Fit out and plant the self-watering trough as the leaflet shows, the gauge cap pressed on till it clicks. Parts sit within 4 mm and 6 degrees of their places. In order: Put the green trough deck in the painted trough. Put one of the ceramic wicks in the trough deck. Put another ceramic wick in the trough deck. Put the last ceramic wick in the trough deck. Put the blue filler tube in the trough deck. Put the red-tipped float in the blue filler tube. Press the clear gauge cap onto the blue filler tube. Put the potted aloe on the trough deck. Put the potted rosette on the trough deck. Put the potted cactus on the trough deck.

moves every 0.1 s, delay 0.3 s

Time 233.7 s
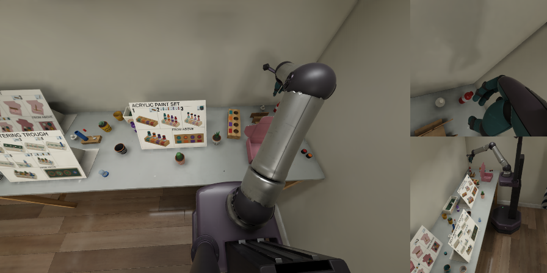C557 R608636423504600505572494569028t515525624i524568626m506568625r490540566l478539560e560550322

hold
R500499499
hold
hold
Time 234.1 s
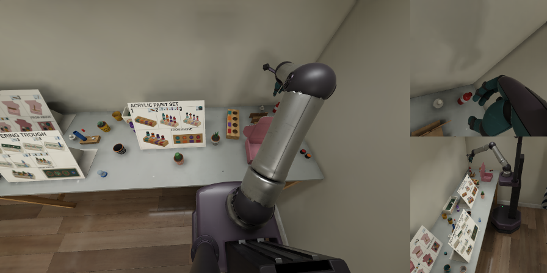C557 R609636423504600505572494569028t515525624i524568626m506568625r490540566l478539560e561550322

hold
R499511507
R499524515
R499542525
R499556530
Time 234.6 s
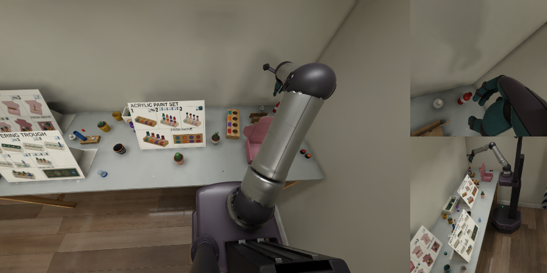C557 R609636423504600505572494569028t515525624i524568626m506568625r490540566l478539560e561550322

R498564532
R498567532
R498563529
R498557525
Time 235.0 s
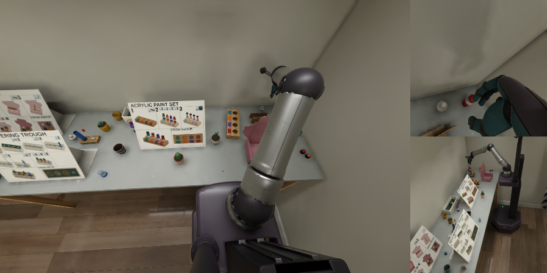C557 R609644428504600504573494569028t515525624i524568626m506568625r490540566l478539560e562558330

R499546518
R499535513
R499521507
hold
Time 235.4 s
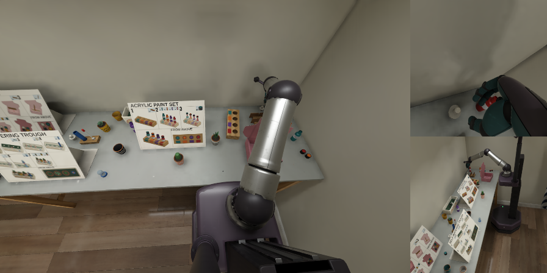C557 R608666438504600504572494569028t515525624i524568626m506568625r490540566l478539560e562575341

R500503500
hold
hold
hold
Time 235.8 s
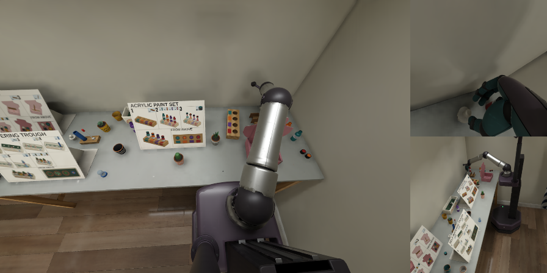C557 R608675442504600504572494569028t515525624i524568626m506568625r490540566l478539560e562583344

R500510499
R500519499500499500500
R500524499
R500521499
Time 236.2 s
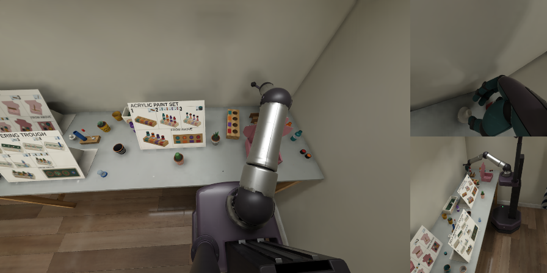C557 R608676442504600505572494569028t515525624i524568626m506568625r490540566l478539560e562584345

R500514499500500500500
hold
hold
Rt500505500i500494500m500495500
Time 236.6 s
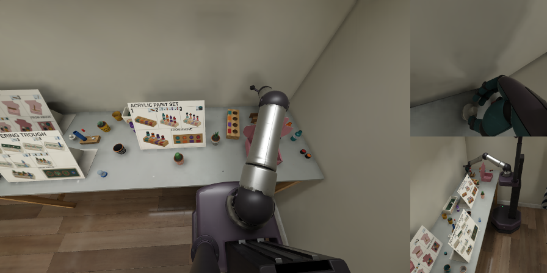C557 R608683442504600504572494569028t515525624i524568626m506568625r490540566l478539560e562588346

hold
Ri500494500m500495500
Rt500503501i500494500m500495500
Rt500503501i500494500m500495500
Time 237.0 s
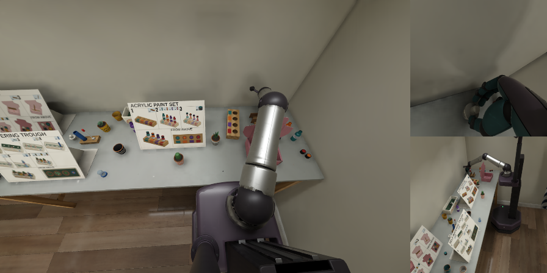C557 R608684442504600504572494569022t515528624i524565626m506565625r490540566l478539560e562589346

Rt500504500i500494500m500495500
Rt500506500i500493500m500494500
Rt500502499i499496499m500499499
Rt500508498m500497498l501500499
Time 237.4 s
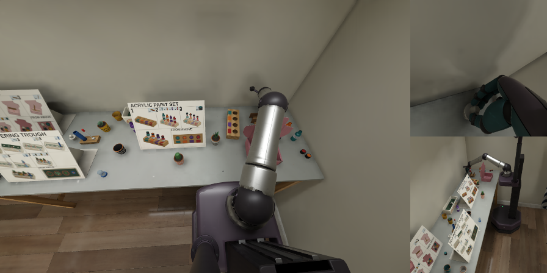C557 R608684442504600504572494569012t515532625i524558626m506559626r490540566l478539560e562589346

Rt501514495i498496497m500495497r500500497l501500497
Rt502517494i498493497m499493497
R500493499r500500497l501500497
R500487499r500500497l501500498
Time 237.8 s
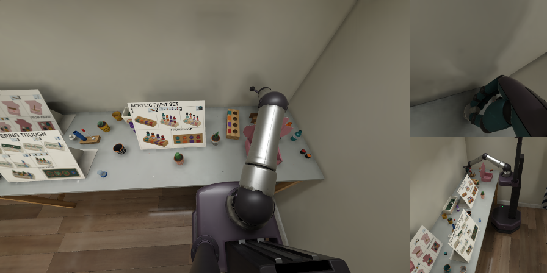C557 R608684442504600504572494569009t515533625i524556626m506558625r490540566l479539559e562589346

R500479499t501514496r500500497l500500498e504488494
R500476499i498491497r500500497l500500498
R500480499
Rr500501497l500501498
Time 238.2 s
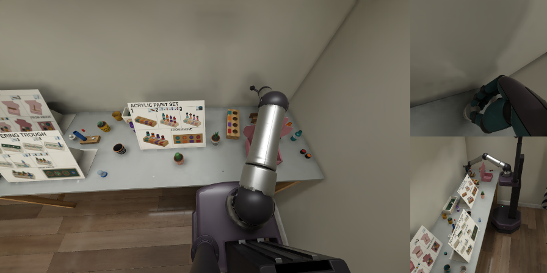C557 R608682442504600504572494569007t515535624i524556626m506558625r490540561l480539555e562588346

hold
R499497499
Ri499492497r499501498l500501499
hold
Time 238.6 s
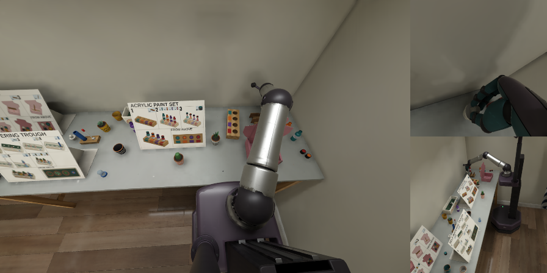C557 R608677442504600504572494569007t515534625i524556626m506557625r491540559l479540553e563585344

hold
hold
R500489497
R500477494
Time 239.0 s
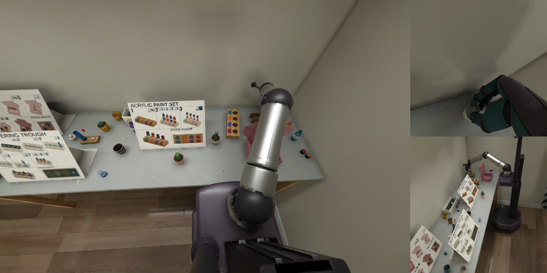C557 R608676442504600504572494569007t515534624i524555626m506558625r490542556l478541552e563584344

R500462490
R501453487
R501447484
R501446482
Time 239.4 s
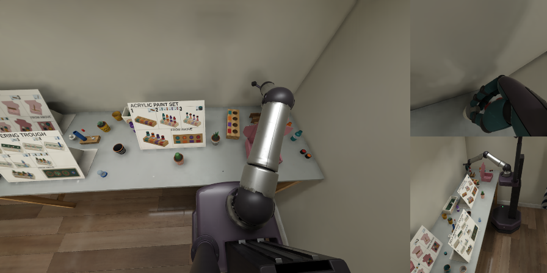C557 R608673441504600504572494569007t515535624i525555626m506558625r490542556l478541552e563582343

R501450482
R501459483
R500473488
hold
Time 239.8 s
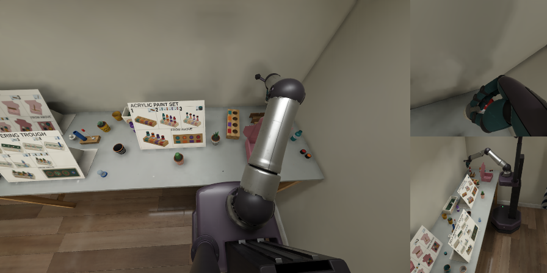C557 R609657437505600504572494569007t515535624i525555626m506558625r490542556l478541552e563570338

hold
hold
hold
hold
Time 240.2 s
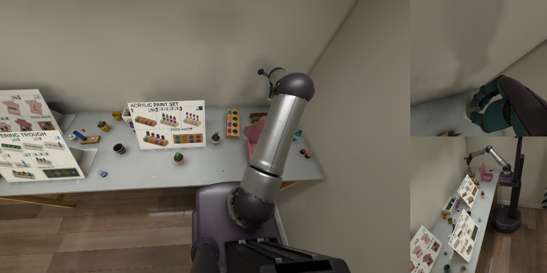C557 R609649434504600504572494569007t515535624i525555626m506558625r490542556l478541552e562563333

B500503500
B500507500
B500513500
B500519500
B500525500
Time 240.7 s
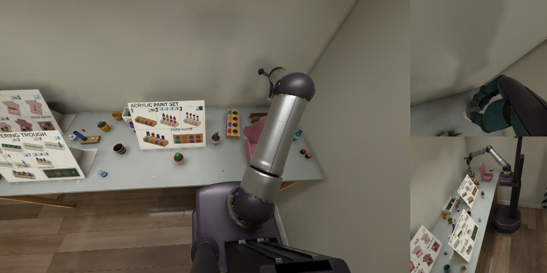C557 R609649433504600504572494569007t515535624i525555626m506558625r490542556l478541552e562563333

B500530500
B500535500
B500540500
B500544500
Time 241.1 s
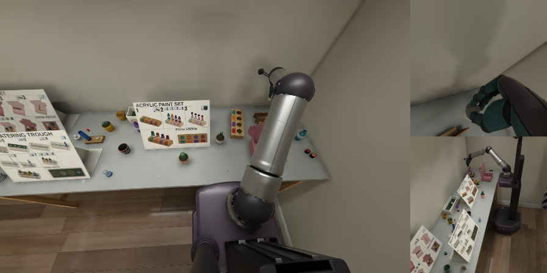C557 R609649433504600504572494569007t515535624i525555626m506558625r490542556l478541552e563563333

B500549500
B500553499
B500557499
B500561500
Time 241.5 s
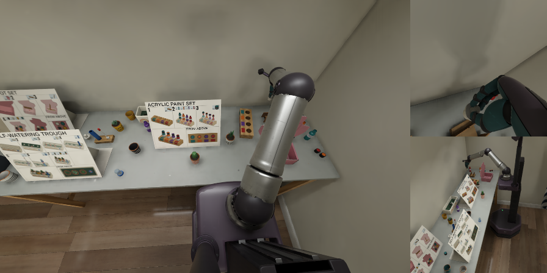C557 R609649433504600504572494569007t515535624i525555626m506558625r490542556l478541552e564563333

B500564500
B500567500
B500570500
B500573500
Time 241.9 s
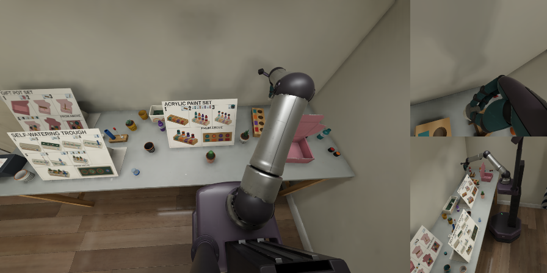C557 R609649433504600504572494569007t515535624i525555626m506558625r490542556l478541552e562563333

B500575500
B500576500
B500577499
Rt502514495i497492496r500501499l500501499 B500578499
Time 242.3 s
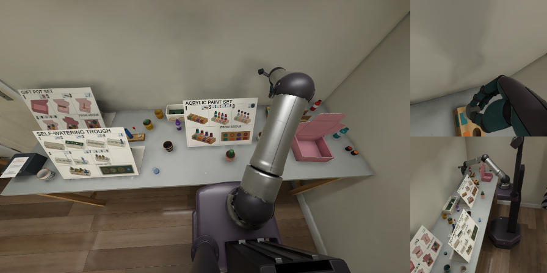C557 R609649433504600504572494569007t515535624i525555626m506558625r490542556l478541552e566563333

B500578500
B500578500
B500578500
B500577500
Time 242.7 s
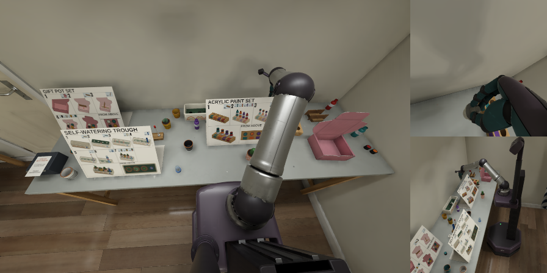C557 R609649433504600504572494569007t515535624i524555625m505558625r490542556l478542551e566563333

B500575500
B500574499
B500572499
B500570500
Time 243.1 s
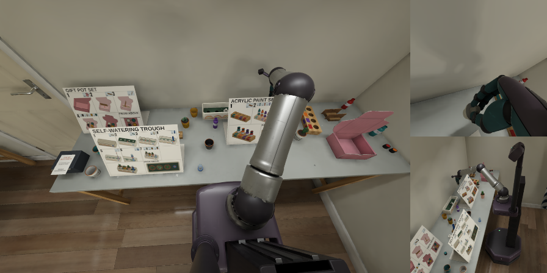C557 R609649433504600504572494569007t515534624i523555625m505558625r490543555l478542551e566563333

B500567500
B500564500
B500560500
B500556500
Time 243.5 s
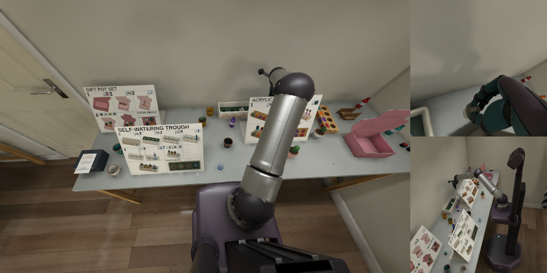C557 R609649433504600504572494569007t515534624i523555625m505558625r490543555l478542551e566563333

B500552500
B500548500
B499544500
B499539499
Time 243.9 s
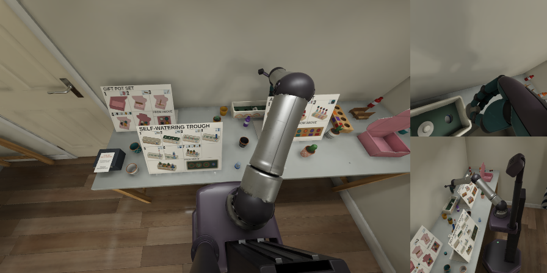C557 R609649433504600504572494569007t515534624i523555625m505558625r490543555l478542551e565563333

B500534499
B500528500
Ri499492497m500492496 B500523500
B500517500
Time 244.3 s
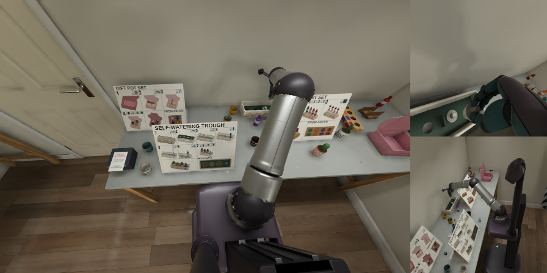C557 R609649433505600504572494569007t515534624i523555625m505558625r490543555l478542551e564562333

B500512500
B500507500
hold
hold
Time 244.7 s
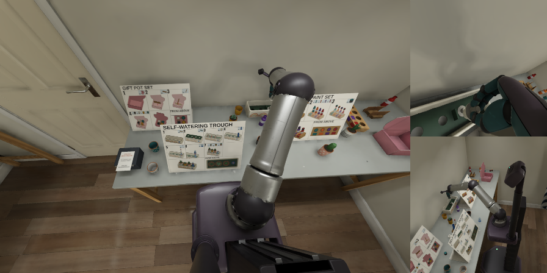C557 R609649433505600504572494569007t515535624i524555625m506557625r490543555l478542551e563563333

hold
R499502500500494500500
R497507501500488500500
R496518502500482500500
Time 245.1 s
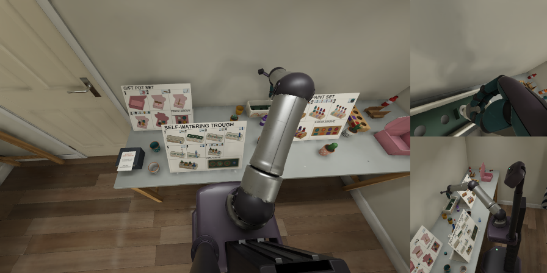C557 R609649433504600504572494569007t515535624i524555625m506557625r490543555l478542551e562563333

R495529504500479500500
R493538505500478499500
R493543505500478499500
R494542504501480499500
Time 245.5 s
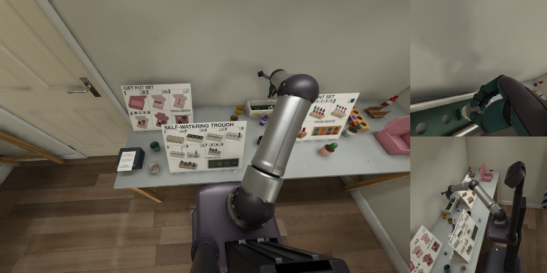C557 R608652434504600504563494577007t515535624i524555625m506557625r490543555l478542551e565563332

R495539503501482500500
R497532501501488500500
R498525500
R499515499500497500500
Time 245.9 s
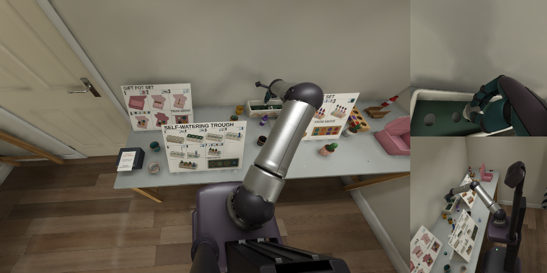C557 R606665436504600505543494590007t515535624i524555625m506557625r490543555l478542551e574570333

hold
hold
R500500499
hold
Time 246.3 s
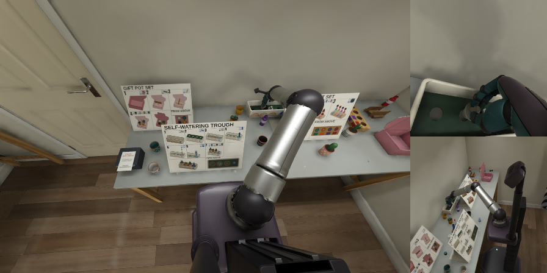C557 R605673436503600505536494593007t515535624i524555625m506557625r490543555l478542551e578576333

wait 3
R499499499
hold
hold
R499499499
R498501499499500498500
R498503499
R498505499
R499506499499500499500
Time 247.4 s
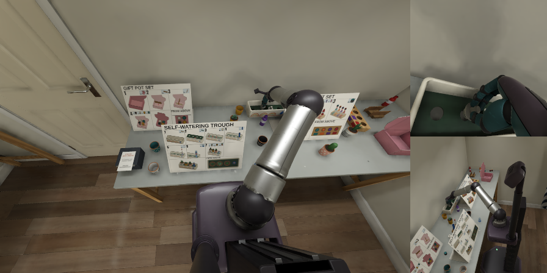C557 R605673436503600505536494593007t515535624i524555625m506557625r490543555l478542551e579577333

R500507499t500514495
R500507499
R499507499
R499507499
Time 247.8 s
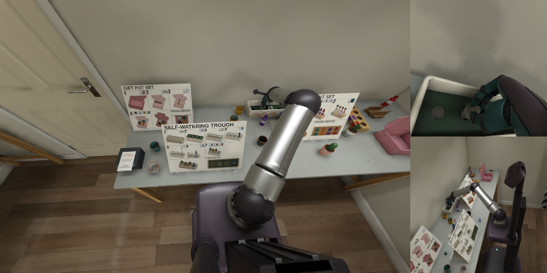C557 R605675436505600504535494593007t515535624i524555625m506557625r490543555l478542551e578577334

R499507499
R499507499
R499507499
R499507499
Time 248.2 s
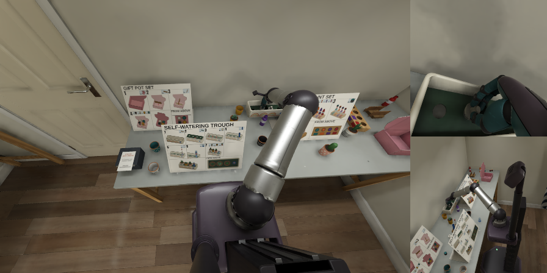C557 R605677436505600504536495593007t515534624i524555625m506557625r490543555l478542551e577579335

R499505499
hold
hold
R500500499
